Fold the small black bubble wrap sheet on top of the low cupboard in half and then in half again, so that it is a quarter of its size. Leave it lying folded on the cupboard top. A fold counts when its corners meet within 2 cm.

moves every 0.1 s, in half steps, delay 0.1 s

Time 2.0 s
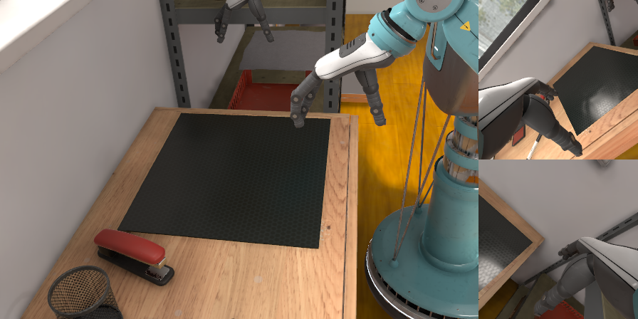C537 R494610517500600500402500520096t515488623i521606624m504606625e555569576 L530597405500600500598500480096t515512623i521394624m504394625e605593379

hold
Lt500501499i500498499
Lt500508497i500491496m500495498
Lt499515492i500485491m500486492
Lt502521487i500478485m500483489
Lt499517487m500485488
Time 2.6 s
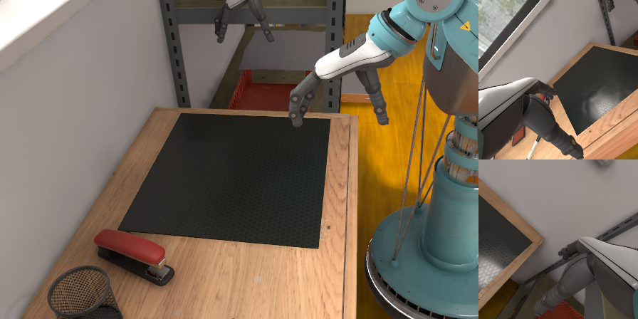C537 R494610517500600500402500520096t515488623i521606624m504606625e555569576 L530597405500600500598500480096t515522619i521385620m504385621e605593379

Lt498510491i500491491m500491492
Lt499505495i500495495m500492493
Lt500502497
Lt501500500i500499500m500499500
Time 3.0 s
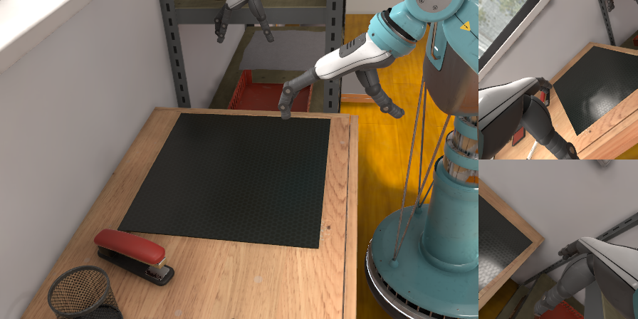C537 R494610517500600500402500520096t515488623i521606624m504606625e555569576 L530597405500600500598500480096t514536608i521371608m504372610e605593379

L492502506t501492507i500507506m500508507
L480506517t500487510i500512510m500512510
L464512533t500491508i500504503m500502501
L450516547t500489506i500508504m500503500
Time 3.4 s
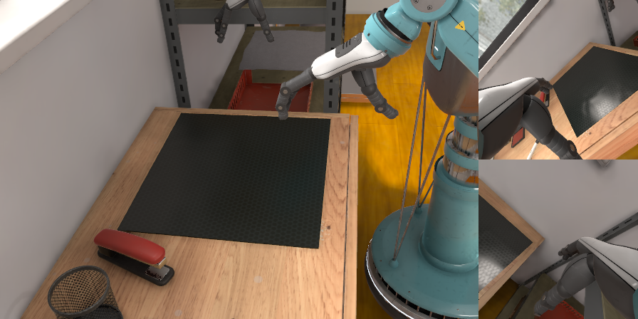C537 R494610517500600500402500520096t515488623i521606624m504606625e555569576 L527598407500600500598500480096t515527614i521378614m504379616e602591378

L440522554t500505496i500504502m500503502
L434530559t500503497i500504503m500504503
L436534556t500503498i500502502m500503503
L446534548m500502502
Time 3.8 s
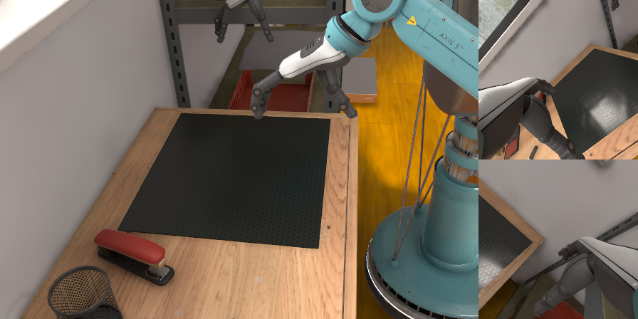C537 R494610517500600500402500520096t515488623i521606624m504606625e555569576 L514603419501600499598499480096t515527614i521383617m504381617e591578374

L452532543t500498501e454400487
L464526527500498503500t500497502e459364489
Re500498500 L472520521t500485506i500511504m500507502e463366503
L476520525t500501500i500499500m500500501e459402515
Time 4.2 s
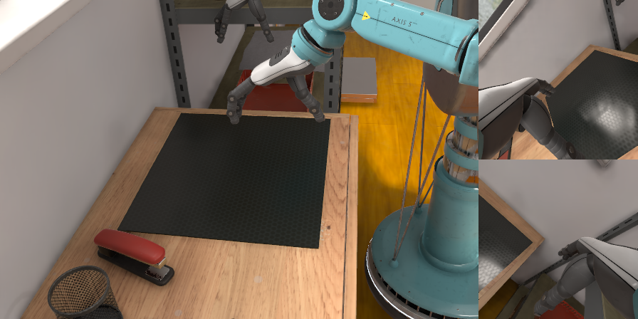C537 R494610517500600500402500520096t515488623i521606624m504606625e555569576 L506609425500600498598499482096t515524616i521384618m504383619e582553372

L477522527503502500500t500502499m500499499e455434522
L476518522t500505498i500494498m500497499e459452523
L477518520e462460523
L467534530
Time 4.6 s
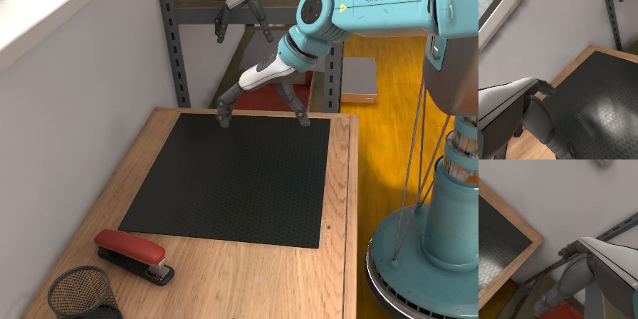C537 R494610517500600500402500520096t515488623i521606624m504606625e555569576 L501614431501600499598499481096t515523617i521384618m504383619e573541378

L452552541
L448564548
L453566546
L462562538
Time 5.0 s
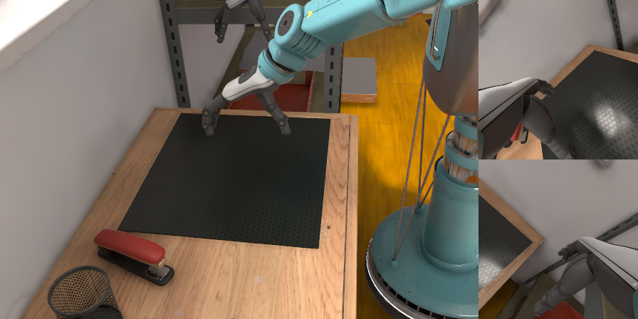C537 R494610517500600500402500520096t515488623i521606624m504606625e555569576 L492625439501600499598499481096t515522617i521383618m504383619e555538390

L468558528
L476548519e464518535
L484538513e473512529
L491520508e486504517
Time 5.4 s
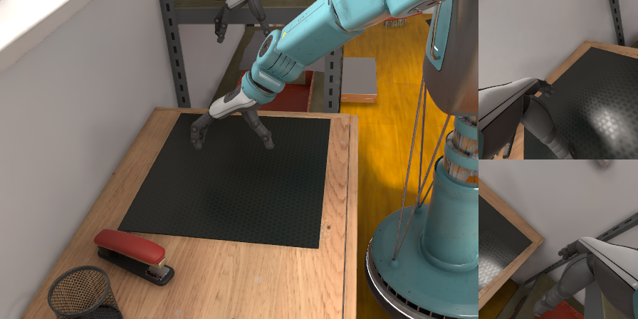C537 R494610517500600500402500520096t515488623i521606624m504606625e555569576 L486636445501600500598499481096t515522617i521383618m504383619e546542399

Le495502506
hold
hold
hold
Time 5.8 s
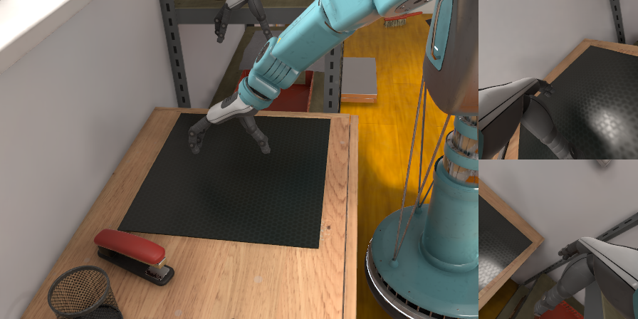C537 R494610517500600500402500520096t515488623i521606624m504606625e555569576 L485638446500600500598500481096t515522617i521383618m504383619e546542399

L500500497
L499494486502498501500
L496488471500496503500
L495482454497492503500
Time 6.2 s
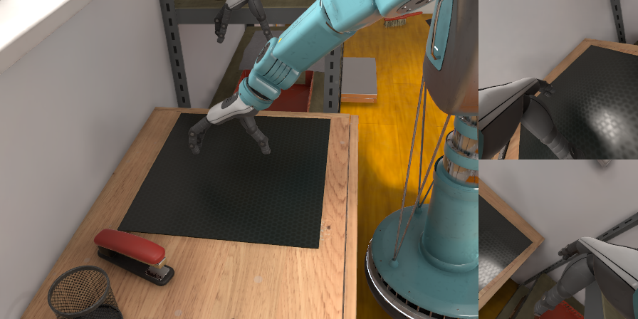C537 R494610517500600500402500520096t515488623i521606624m504606625e555569576 L485637444500600500598500482096t515522617i521383618m504383619e547542397

L495476438499490502500
L497470426500488503500
L502470418502484504500
L509472416503484503500
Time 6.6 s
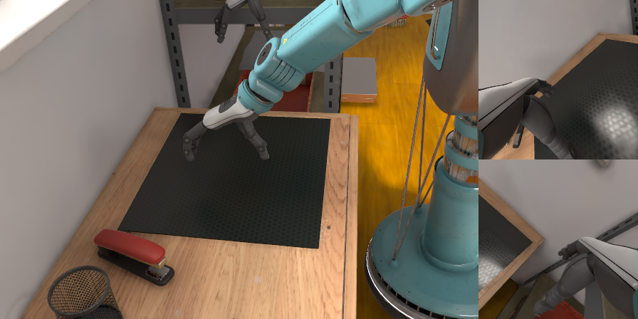C537 R494610517500600500402500520096t515488623i521606624m504606625e555569576 L484632430497600500599503489096t515522617i521383618m504383619e555540389

L515474415506484502500
L522480419512484502500
L530490428516482500500
L532502441518480500500
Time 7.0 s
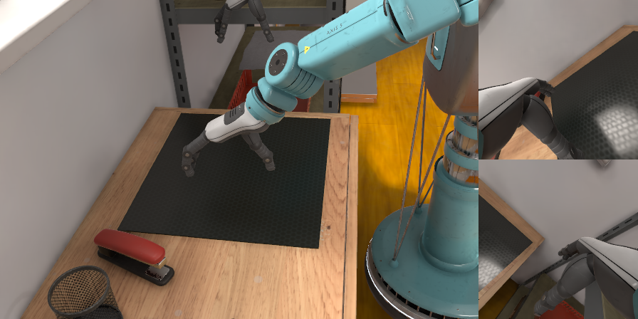C537 R494610517500600500402500520096t515488623i521606624m504606625e555569576 L487627413495600506600505502096t515522617i521383618m504383619e570542379

L535518453521476500500
L534534466524474500500
L533550486528472498500e564606481
L527560515531472495500e549614495
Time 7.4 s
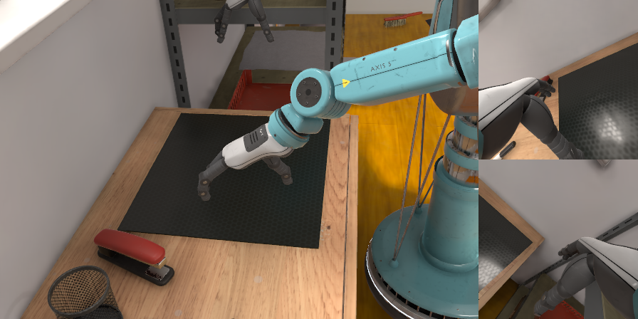C537 R494610517500600500402500520096t515488623i521606624m504606625e555569576 L494631405493597522598503520096t515522617i521383618m504383619e585560372

L519562548533478492500e533618510
L510558584533486492500
L500550611532494493500
L489532624524504494500
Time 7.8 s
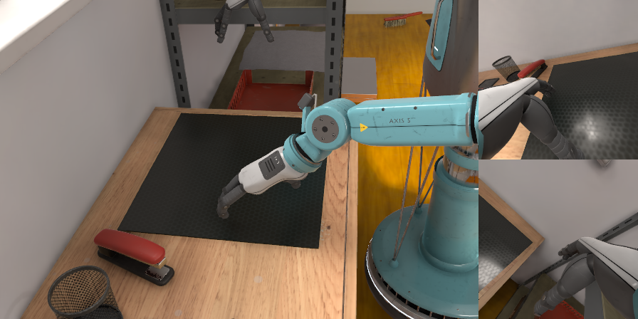C537 R494610517500600500402500520096t515488623i521606624m504606625e555569576 L498644418494590543594491533096t515522617i521383618m504383619e588585377

L480508612505518497500
L481498587487530500500
L478488557473534504500m498503502
L474476536468534507500m499503501
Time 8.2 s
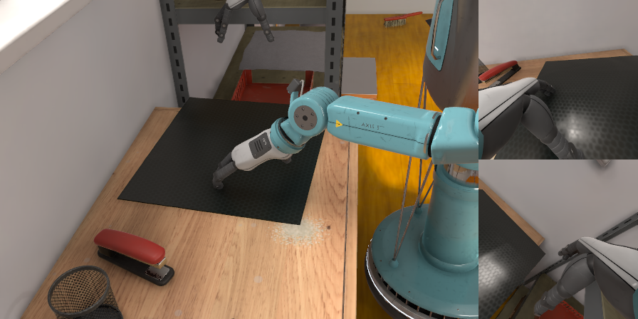C537 R494610517500600500402500520096t515488623i521606624m504606625e555569576 L494645439501590543598490519096t515522617i521383618m505382619e579595385

L475468526468534507500m500501500e450488518
L477468520468530507500e453484515
L479468516471526507500m500499500e459484515
L481470516474524506500e464488514
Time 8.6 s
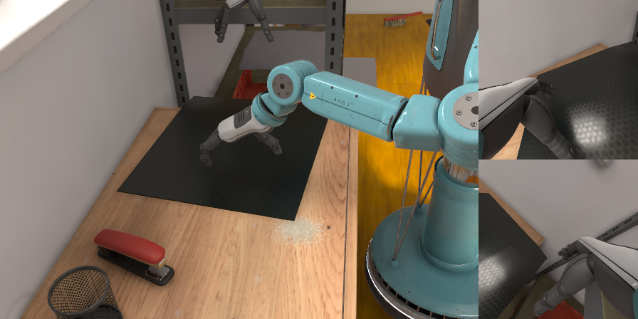C537 R494610517500600500402500520096t515488623i521606624m504606625e555569576 L489639444503598520600497497096t515522617i521383618m504384619e569593389

L482470511476520506500e470488514
L488476508480516504500e475490510
L490480505486512504500e482490508
L493486505489508504500e488492505
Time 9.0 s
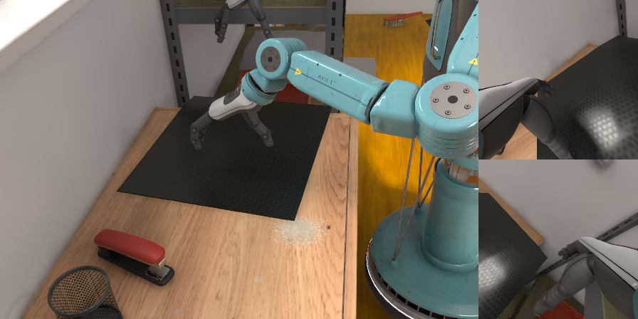C537 R494610517500600500402500520096t515488623i521606624m504606625e555569576 L486633446501600504599499484096t515522617i521383618m504383619e564590392

L496492502493506502500
L499496502
hold
L500500500
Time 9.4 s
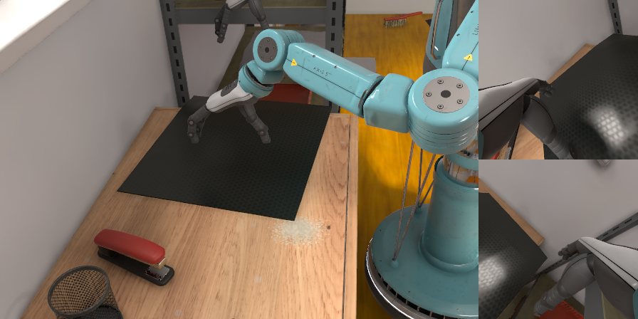C537 R494610517500600500402500520096t515488623i521606624m504606625e555569576 L485632446500600500598500480096t515522617i521383618m504383619e563590392

hold
L499500502
L498500512500502500500
L495502527500506500500
L492508546500510500500
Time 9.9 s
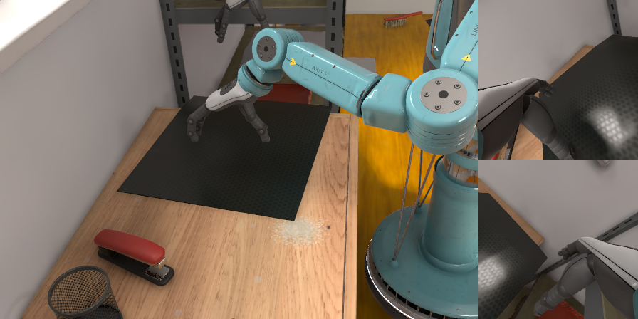C537 R494610517500600500402500520096t515488623i521606624m504606625e555569576 L484632449500600500598500478096t515522617i521383618m504383619e561591394

L489514559500512500500
L492524564500510500500
L495532564502510501500
L500540550
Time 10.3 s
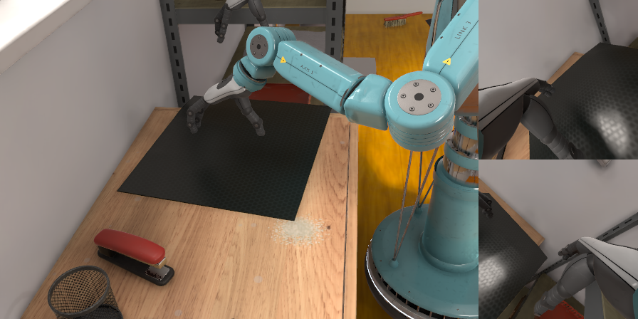C537 R494610517500600500402500520096t515488623i521606624m504606625e555569576 L483637463500600500595500470096t515522617i521383618m504383619e557596402

L503542534
L503540521500500500500
L502532513
L502518504
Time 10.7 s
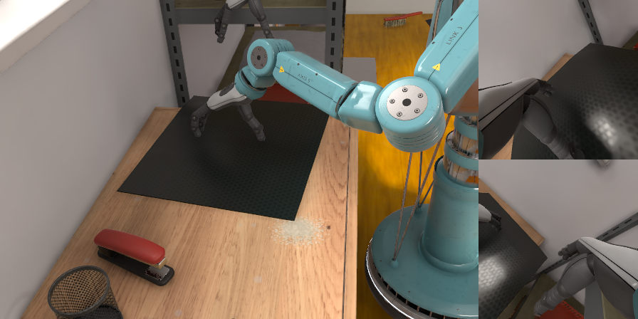C537 R494610517500600500402500520096t515488623i521606624m504606625e555569576 L483645467500600500595500470096t515522617i521383618m504383619e557600406

hold
L500502500
hold
hold
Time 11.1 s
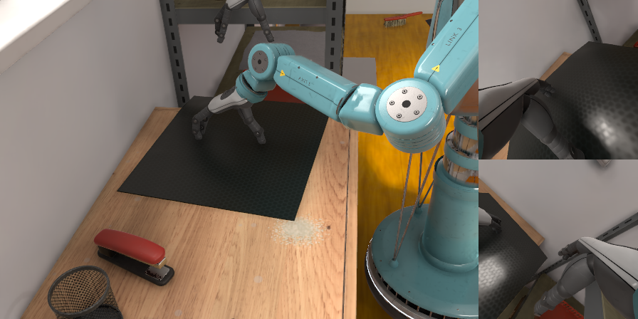C537 R494610517500600500402500520096t515488623i521606624m504606625e555569576 L483646467500600500595500470096t515522617i521383618m504383619e557600407

L500502500
L500506500
L500510500
L500510500
L500510500
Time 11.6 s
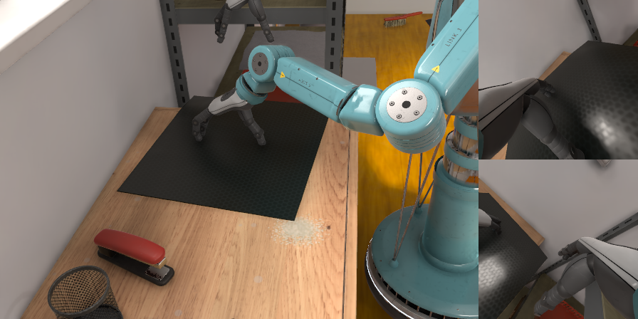C537 R494610517500600500402500520096t515488623i521606624m504606625e555569576 L483647467500600500595500470096t515522617i521383618m504383619e557601407

L500508500
L500508500
L500512500
L500500500500500500500
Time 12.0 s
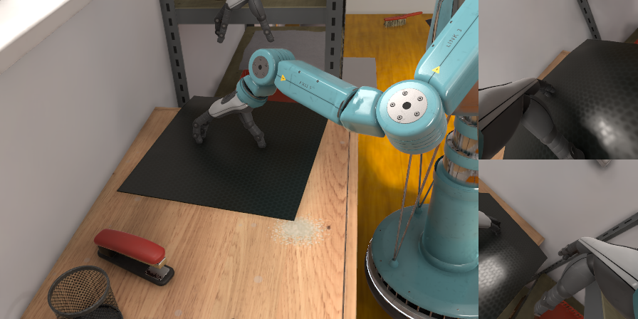C537 R494610517500600500402500520096t515488623i521606624m504606625e555569576 L483648467499600500595501470096t515523617i521383618m504383619e558601407

hold
hold
hold
hold
hold
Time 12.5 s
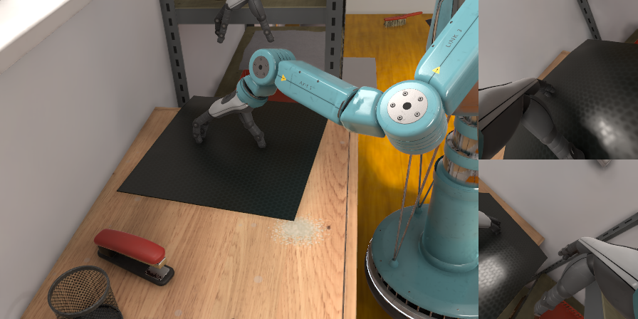C537 R494610517500600500402500520096t515488623i521606624m504606625e555569576 L483648467499600500595501470096t515523617i521383618m504383619e558601407

Li500503501m500502501
L500502500t500493504i500508505m500508505
Lt500488506i500512506m500512506
Lt500489506i500512506m500513505
L501508498i500513503m500515503
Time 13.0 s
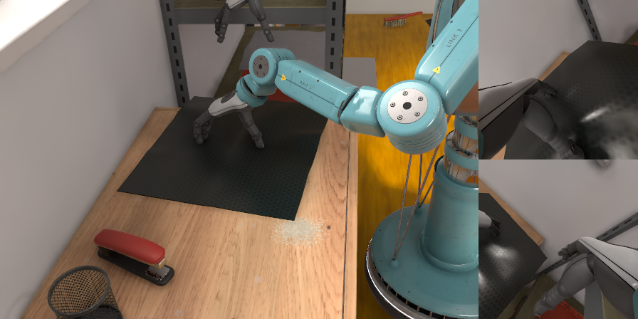C537 R494610517500600500402500520096t515488623i521606624m504606625e555569576 L483647467498600501595502470096t515516621i521393624m504390623e558601407

L501510498t500491503i500510502m500513502
L501510498t500486503
L504508498i500506500m500507501
L504508498i500504500m500506500
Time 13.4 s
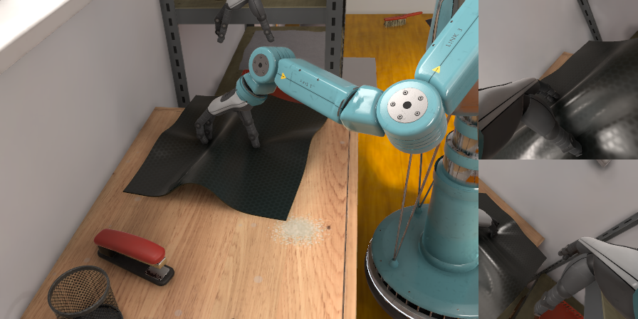C537 R494610517500600500402500520096t515488623i521606624m504606625e555569576 L483647467499600501595501470092t514508624i521403625m504400625e558601407

L501508498t501493500m500506500
L501506498t501492502i500504501m500503501
Lt501485502i500509501m500505501
L501506498t501481502i500512501m500507501
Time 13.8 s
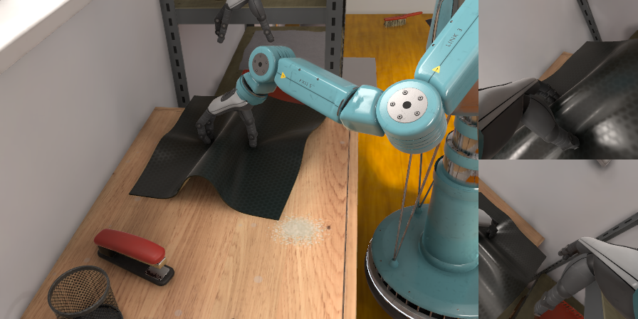C537 R494610517500600500402500520096t515488623i521606624m504606625e555569576 L483646467499600501595501470081t515501625i521408626m504404625e557601407

L501506498
L501506498498500499500t501489500
Lt501496499
L500506500t500500499i500501500m500502500
